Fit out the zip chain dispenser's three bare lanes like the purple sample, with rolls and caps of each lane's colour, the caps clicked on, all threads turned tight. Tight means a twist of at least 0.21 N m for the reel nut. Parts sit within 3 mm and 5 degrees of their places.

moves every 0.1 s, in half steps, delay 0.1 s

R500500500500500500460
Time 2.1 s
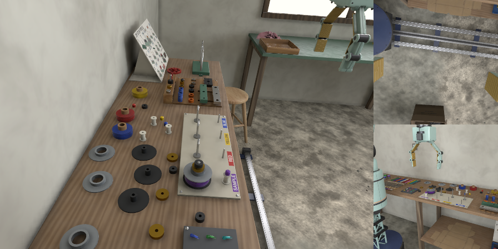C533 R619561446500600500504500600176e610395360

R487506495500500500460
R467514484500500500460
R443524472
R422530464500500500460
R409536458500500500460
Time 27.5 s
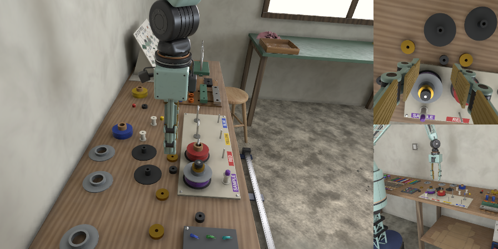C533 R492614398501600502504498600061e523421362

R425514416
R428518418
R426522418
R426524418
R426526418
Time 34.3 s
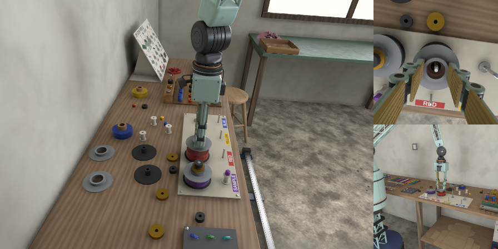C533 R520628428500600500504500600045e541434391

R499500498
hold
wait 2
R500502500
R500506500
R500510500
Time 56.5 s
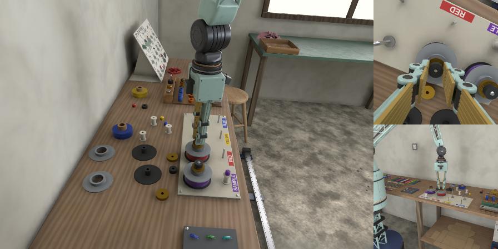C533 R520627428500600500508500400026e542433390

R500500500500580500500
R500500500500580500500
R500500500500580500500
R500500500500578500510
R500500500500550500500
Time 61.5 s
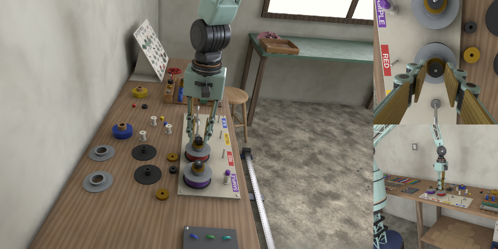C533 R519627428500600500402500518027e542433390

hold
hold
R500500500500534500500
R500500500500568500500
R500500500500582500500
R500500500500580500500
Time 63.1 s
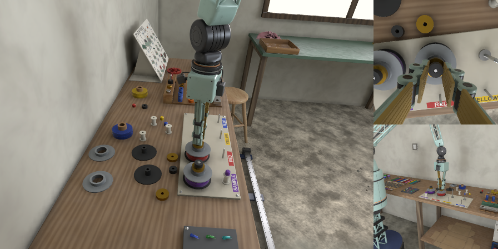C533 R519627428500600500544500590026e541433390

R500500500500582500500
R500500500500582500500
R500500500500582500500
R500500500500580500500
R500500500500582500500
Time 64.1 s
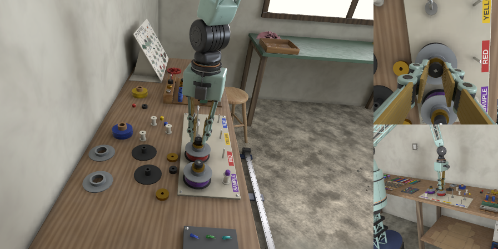C533 R519627428500600500592500460026e541433390

R500500500500582500500
R500500500500582500500
R500500500501582502500
R500500500500582500500
R500500500500582500500
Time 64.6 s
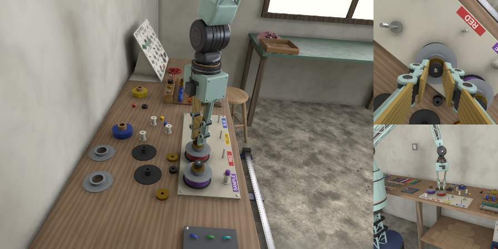C533 R519627428500600500539500408026e541433390

R500500500500582500500
R500500500501580502500
R500500500500582500500
R500500500500582500500
R500500500500582500500
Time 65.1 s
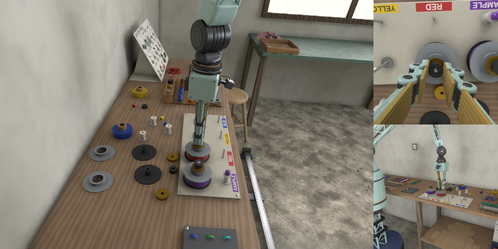C533 R519627428500600500465500406026e541433390

R500500500500578500510
R500500500500550500500
R500500500500520500500
hold
R498500501500496500500
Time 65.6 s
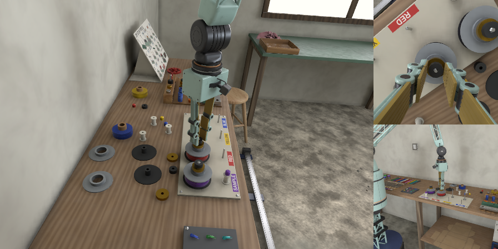C533 R520627428500600500426500432037e541433390

R500500500500468500500
R500500500500436500500
R500500500500420500500
R500500500500418500500
R500500500500418500500
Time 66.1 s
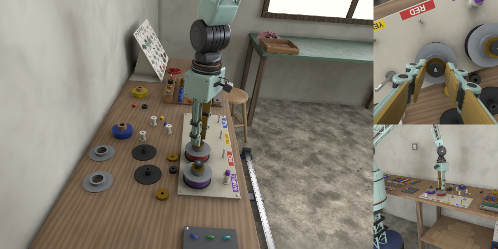C533 R519627429500600500465500407037e541433390

R500500500500418500500
R500500500500418500500
R500500500500418500500
R500500500500418500500
R500500500500420500500
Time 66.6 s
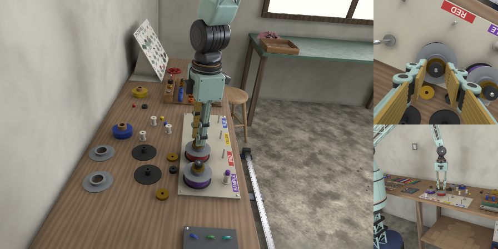C533 R519627429500600500539500408037e541433390

R500500500500420500500
R500500500500418500500
R500500500500418500500
R500500500500418500500
R500500500500418500500
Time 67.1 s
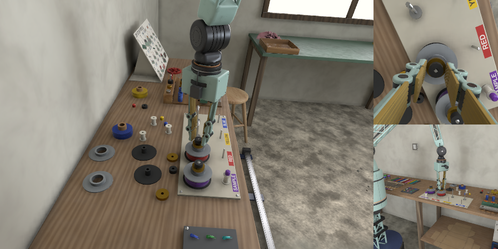C533 R519627428500600500592500460037e541433390

R500500500500418500500
R500500500500420500500
R500500500500420500500
R500500500500418500500
R500500500500418500500
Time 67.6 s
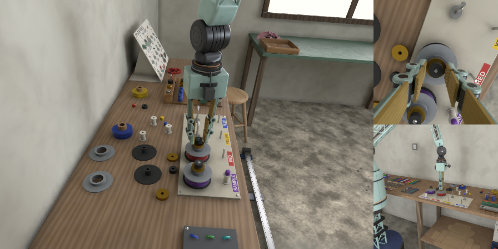C533 R519627428500600500594500535037e541433390

R500500500500418500500
R500500500500418500500
R500500500500418500500
R500500500500418500500
R500500500500420500500
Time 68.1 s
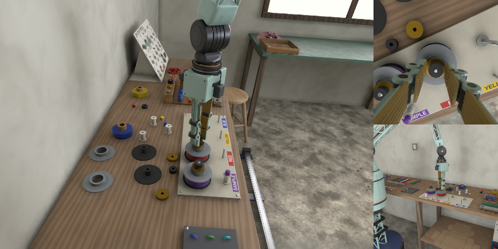C533 R519627428500600500543500590037e541433390

R500500500500420500500
R500500500500418500500
R500502500500418500500
R500502500500418500500
R500500500500418500500
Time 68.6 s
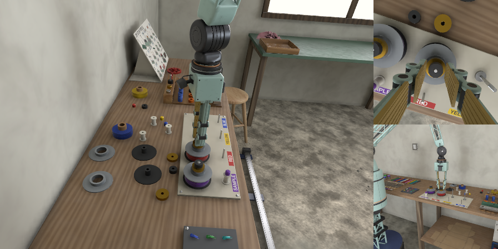C533 R519628428500600500469500595037e541433391

R500498500500418500500
R500500500500420500500
R500500500501420502500
R500500500501418502500
R500500500500420500500
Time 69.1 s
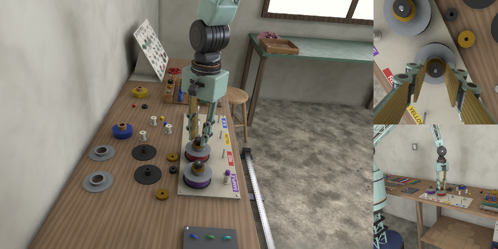C533 R519627428500600500412500548037e541433390

R500500500500446500500
R500500500500478500500
hold
R500500500500502500482
R500500500
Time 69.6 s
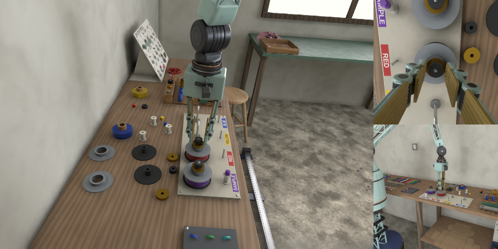C533 R519627428500600500401500517037e541433390

hold
hold
hold
hold
R500500500500534500500
R500500500500568500500
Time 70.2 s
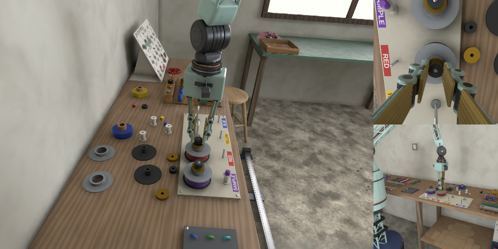C533 R519627428500600500402500520027e541433390

R500500500500582500500
R500500500500580500500
R500500500500580500500
R500500500500582500500
R500500500500582500500
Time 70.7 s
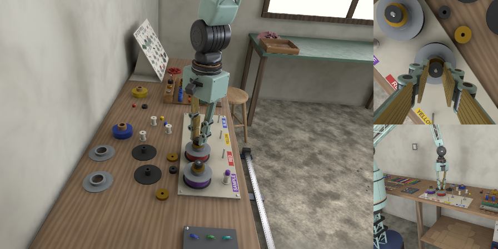C533 R519627428500600500442500582027e541433390

R500500500500582500500
R500500500500582500500
R500500500500582500500
R500500500500582500500
R500500500500582500500
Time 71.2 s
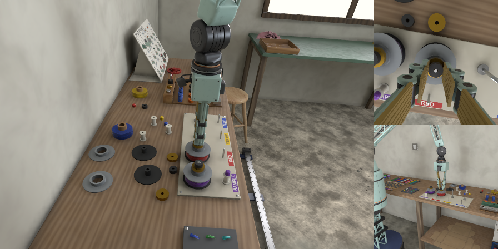C533 R519627428500600500515500599027e541433390

R500500500500582500500
R500500500500582500500
R500500500500582500500
R500500500500582500500
R500500500500582500500
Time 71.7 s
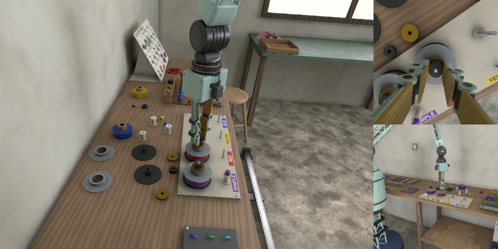C533 R519627428500600500579500561027e541433390

R500500500500582500500
R500500500500580500500
R500500500500580500500
R500502500500582500500
R500500500500582500500
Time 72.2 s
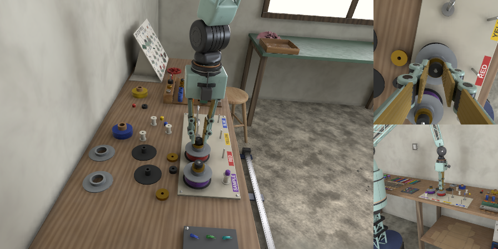C533 R519628428500600500600500490027e541433391

R500500500500582500500
R500500500500582500500
R500500500500582500500
R500500500500582500500
R500500500500582500500
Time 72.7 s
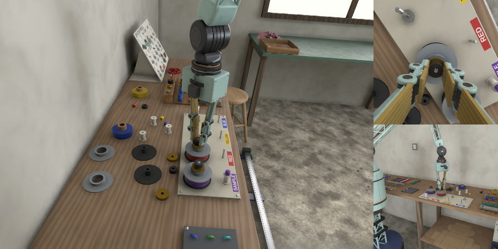C533 R519628428500600500565500424027e541433391

R500500500500582500500
R500500500500582500500
R500500500500582500500
R500500500500582500500
R500500500500582500500
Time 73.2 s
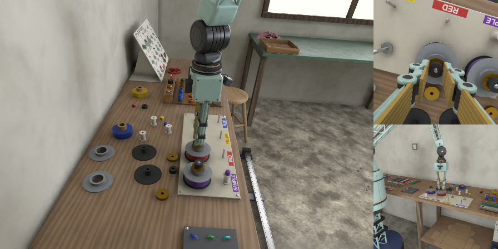C533 R519628428500600500494500400027e541433391

R500500500500580500500
R500500500500580500500
R500500500500578500510
R500500500500552500509
R500500500500520500500
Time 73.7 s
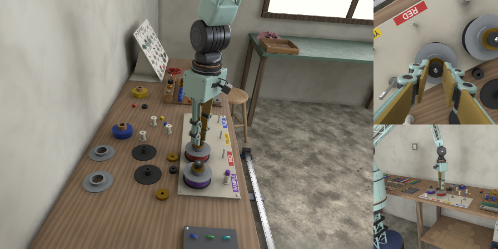C533 R519628428500600500429500429027e541433391

hold
R500500500500496500500
R500500500500468500500
R500500500500436500500
R500500500500420500500
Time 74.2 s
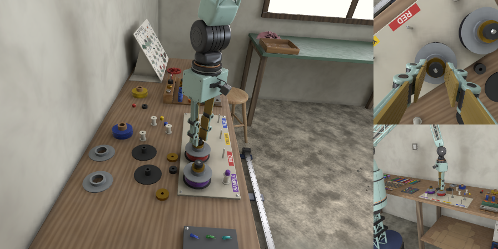C533 R519628428500600500438500421036e541433391

R500500500500418500500
R500502500500418500500
R500502500500418500500
R500500500500418500500
R500498500500418500500
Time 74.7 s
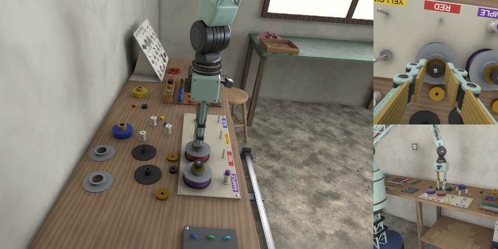C533 R519628428500600500510500400036e541434391

R500500500500420500500
R500500500500420500500
R500500500500418500500
R500500500500418500500
R500500500500418500500
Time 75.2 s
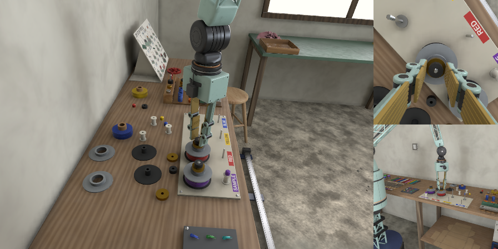C533 R520628428500600500576500435036e541433391

R500500500500418500500
R500500500500418500500
R500500500500418500500
R500500500500420500500
R500500500500420500500
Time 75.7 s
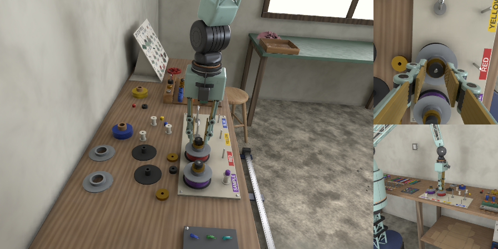C533 R519628428500600500600500505036e541433391

R500500500500418500500
R500500500500418500500
R500500500500418500500
R500500500500418500500
R500500500500418500500
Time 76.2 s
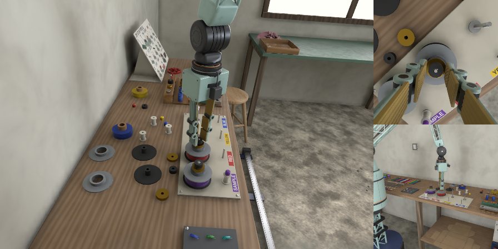C533 R519628428500600500569500573036e541433391

R500500500500420500500
R500500500500418500500
R500500500500418500500
R500500500500418500500
R500500500500418500500
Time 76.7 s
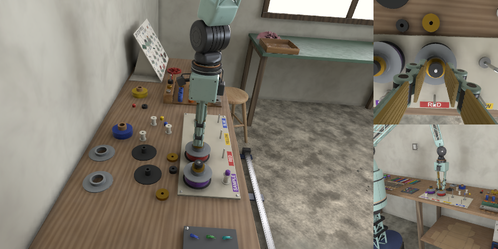C533 R520628428500600500499500600036e541433391

R500500500500418500500
R500500500500420500500
R500500500500420500500
R500500500500418500500
R500500500500418500500
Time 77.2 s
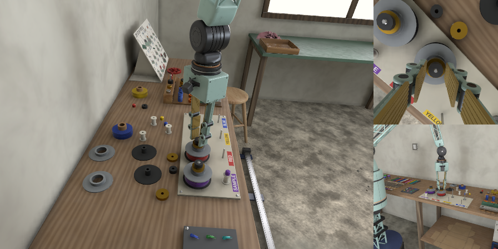C533 R520628428500600500431500572036e541434391

R500500500500418500500
R500500500500420500500
R500500500500446500500
hold
R500500500500496500500
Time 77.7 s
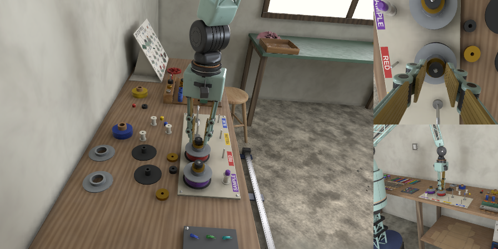C533 R519628428500600500402500518036e541434391

R500500500500500500483
hold
hold
hold
hold
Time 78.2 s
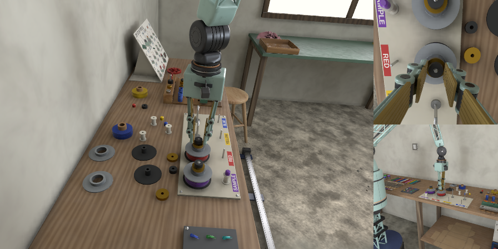C533 R519628428500600500402500518027e541434391

hold
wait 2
R500500500501534502500
R500500500501568502500
R500500500500582500500
R500500500500582500500
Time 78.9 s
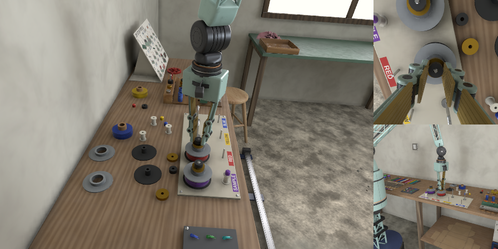C533 R519628428500600500416500554027e541433390

R500500500500582500500
R500500500498582501500
R500500500498582501500
R500500500500582500500
R500500500501582497500
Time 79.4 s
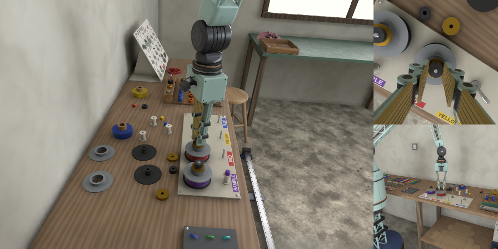C533 R520628428499600500477500597027e542433391

R500500500499580498500
R500500500499580503500
R500500500501582502500
R500500500500582500500
R500500500499582498500
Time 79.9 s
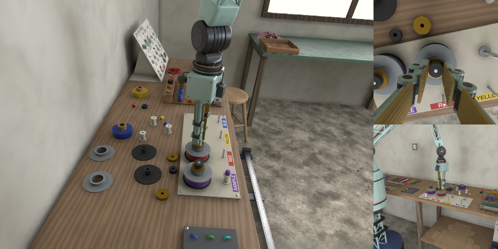C533 R520628428500600500551500586027e541433391

R500500500500582500500
R500500500500582500500
R500500500500582500500
R500500500500582500490
R500500500500582500500
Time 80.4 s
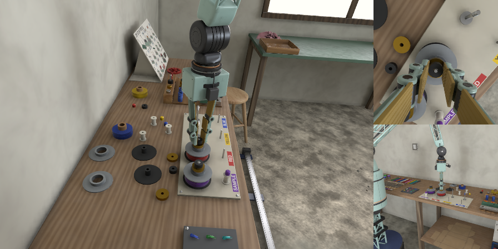C533 R519628428500600500596500527027e541434391

R500500500500582500500
R500500500500582500500
R500500500500580500500
R500500500500582500500
R500500500500582500500
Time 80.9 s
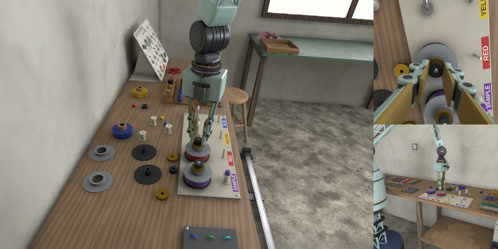C533 R519628428500600500589500454026e541434391

R500500500500582500500
R500500500500582500500
R500500500500582500500
R500500500500582500500
R500500500500582500500
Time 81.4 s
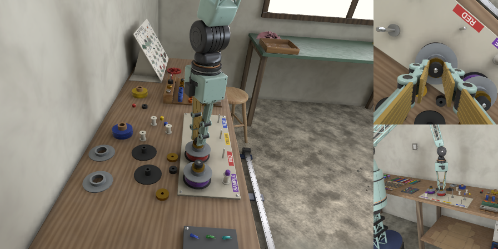C533 R519628428500600500532500405026e541434391

R500500500500580500500
R500500500500580500500
R500500500500582500500
R500500500500582500500
R500500500500582500500
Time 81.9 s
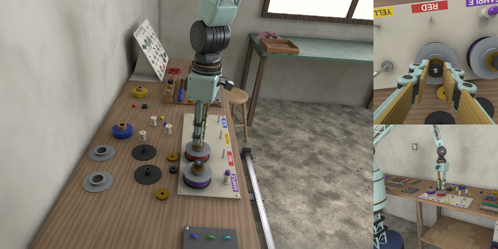C533 R519628428500600500458500409026e541434391

R500500500500578500510
R500500500500552500500
hold
hold
R500500500500496500500
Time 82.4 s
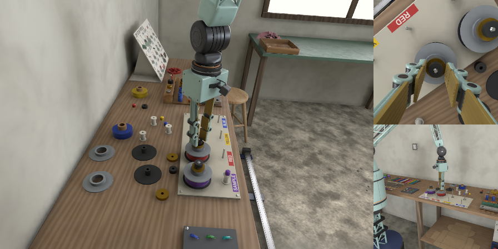C533 R519628428500600500427500432037e541434391

R500500500500470500500
R500500500500438500500
R500500500500420500500
R500500500500416500500
R500500500500418500500
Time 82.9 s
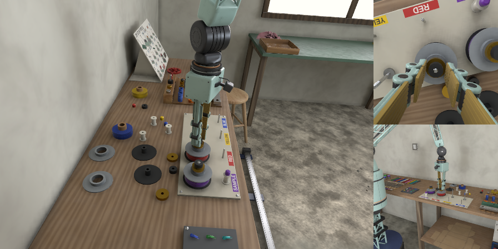C533 R519628428500600500472500404037e541434391

R500500500500418500500
R500500500500418500500
R500500500500418500500
R500500500500418500500
R500500500500420500500
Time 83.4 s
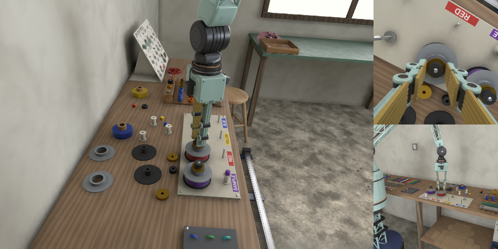C533 R519628428500600500546500411037e541434391

R500500500500420500500
R500500500500418500500
R500500500500418500500
R500500500500418500500
R500500500500418500500
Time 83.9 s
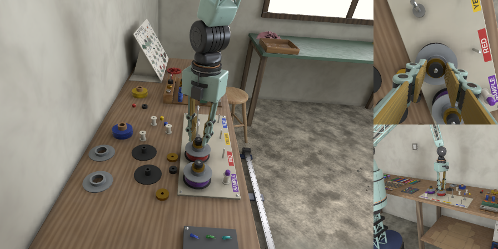C533 R519628429500600500595500468037e541434391

R500500500500418500500
R500500500500420500500
R500500500500420500500
R500500500500418500500
R500500500500418500500
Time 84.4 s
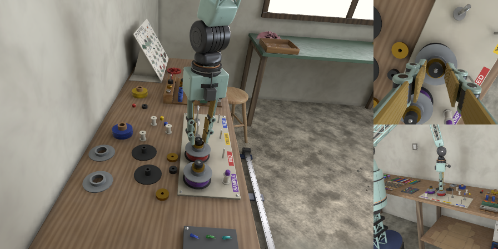C533 R519628428500600500591500542037e541434391

R500500500500418500500
R500500500500418500500
R500500500500418500500
R500500500500418500500
R500500500500418500500
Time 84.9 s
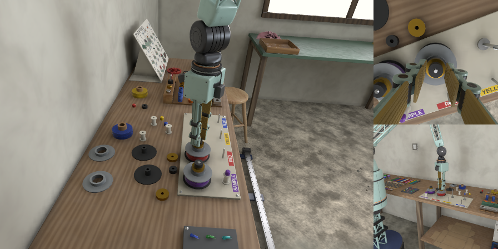C533 R519628428500600500536500593037e541434391

R500500500500420500500
R500500500500420500500
R500500500500418500500
R500500500500418500500
R500500500500418500500
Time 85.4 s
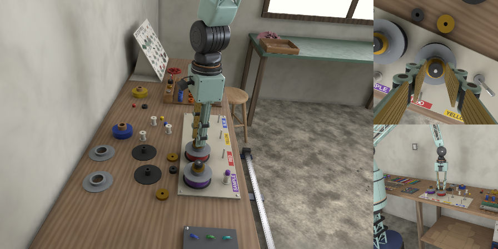C533 R519628428500600500462500593037e541434391

R500500500500418500500
R500500500500418500500
R500500500500420500500
R500500500500420500500
R500500500500420500500
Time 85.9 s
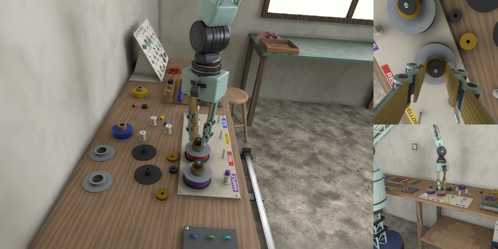C533 R519628428500600500409500541037e541434391

R500500500500446500500
R500500500500478500500
hold
R500500500500500500482
hold
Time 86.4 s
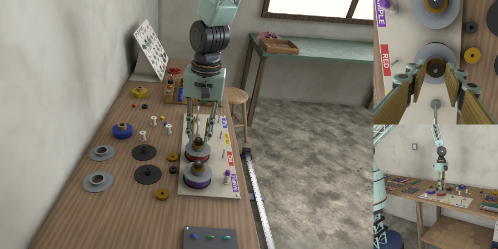C533 R519628428500600500401500517037e541434391

hold
hold
hold
hold
R500500500500536500500
R500500500500570500500
